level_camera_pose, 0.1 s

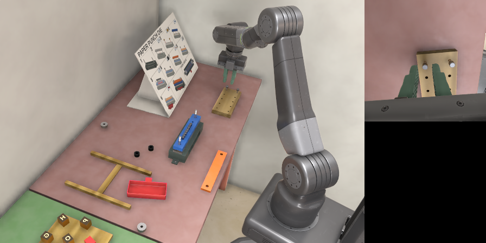R 261 838 1275, 0 100 0, 93 0 -37, 22. Base. Camera 908, 5 65 76, 100 -7 0
R565710569500600500593500463022 B500500500

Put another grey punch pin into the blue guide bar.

R565712569
